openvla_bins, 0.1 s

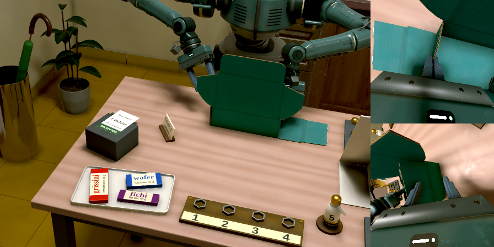R 67 -128 1732, 34 94 -5, -82 33 48, 54. L 317 -24 1722, -13 96 25, -97 -18 18, 2. Base. Camera 977, 4 -83 -56

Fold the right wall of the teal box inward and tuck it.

134 131 128 128 126 130 125 128 128 128 128 128 128 1 128 128 128
